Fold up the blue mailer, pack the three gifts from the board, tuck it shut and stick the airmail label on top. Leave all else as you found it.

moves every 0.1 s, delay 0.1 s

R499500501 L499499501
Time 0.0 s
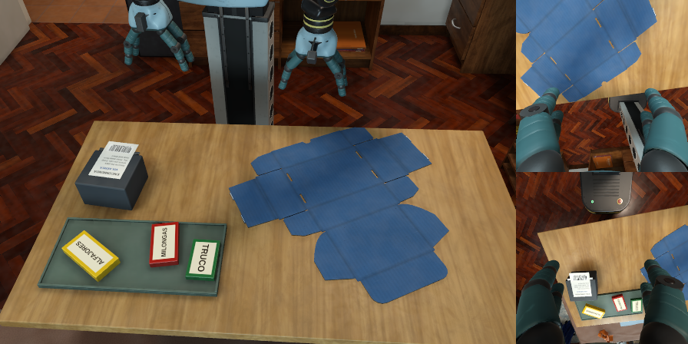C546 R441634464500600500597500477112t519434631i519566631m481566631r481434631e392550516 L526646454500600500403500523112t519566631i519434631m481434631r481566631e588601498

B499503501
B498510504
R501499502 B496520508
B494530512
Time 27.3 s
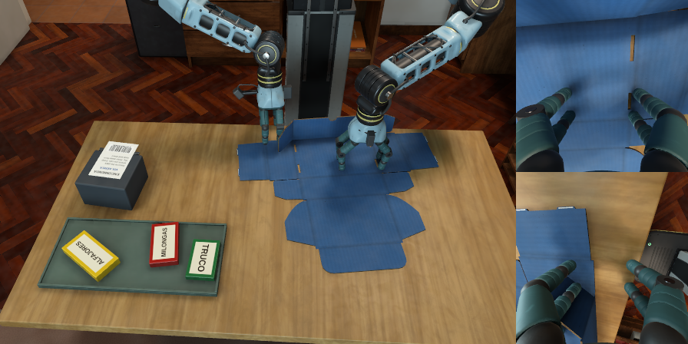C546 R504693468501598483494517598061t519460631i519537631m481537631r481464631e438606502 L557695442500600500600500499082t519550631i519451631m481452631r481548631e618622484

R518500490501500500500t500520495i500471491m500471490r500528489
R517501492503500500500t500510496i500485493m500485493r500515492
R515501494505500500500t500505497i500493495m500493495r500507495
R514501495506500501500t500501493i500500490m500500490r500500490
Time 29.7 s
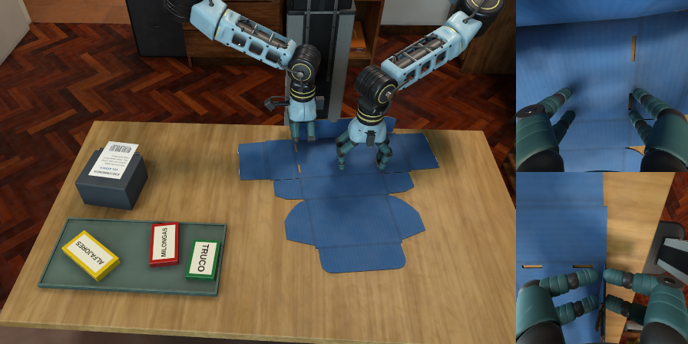C546 R522695464500600500494500600002t519490605i519508605m481509604r481490605e456611490 L557695442500600500600500499082t519550631i519452631m481452631r481548631e618622485

R503493500t500500499i500495496m500496497r500506496
R503486500t500494502i500503501m500503502r500498500e499491498
R502480500t500491504i500509504m500508504r500493503e498488498
R501477500t500491504i500511503m500510504r500492502e495486499
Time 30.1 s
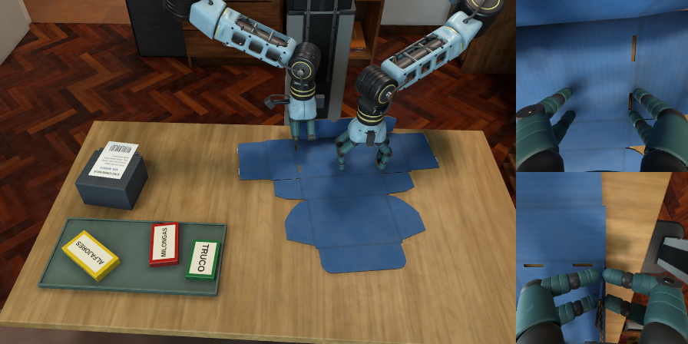C546 R522693464501600500494500600005t519489606i519510606m481510606r481488607e456610490 L557695442500600500600500499082t519550631i519452631m481453631r481548631e618622485

R498476500t500492503i500512503m500512504r500490503
R496474498500501500500t500494501i500511501m500511502r500490501
R494473493501506499500t500494501i500511501m500511501r500489501
R492475488503513498500t500496500i500507500m500507500r500494500
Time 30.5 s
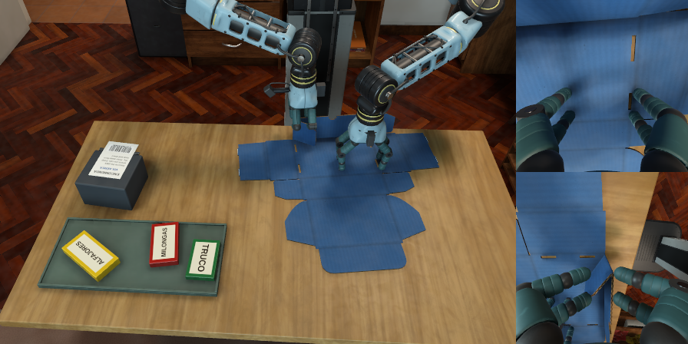C546 R522684464501600500495500600027t519479609i519523609m481523610r481478609e454605490 L557695442500600500600500499082t519550631i519451631m481452631r481548631e618622484

R491482480505524497500i500501500m500501500r500499500
R490490474507534496500t500498500
R489496471507540495500
R489498469507543494500e496503503
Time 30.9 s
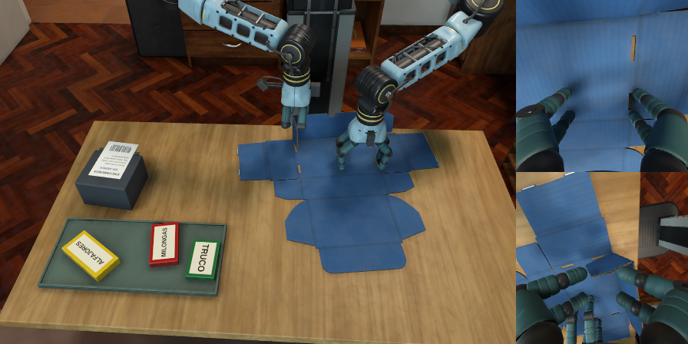C546 R518678457506600505526494596033t519476609i519525610m481526610r481475610e451603491 L557695442500600500600500499082t519550631i519451631m481452631r481548631e618622484

R489499470507543494500e498504502
R489499469507543494500t500498501i500501501m500501501r500499501e498503502
R489499470507542494500e498503502
R489499469507542494500t500499501
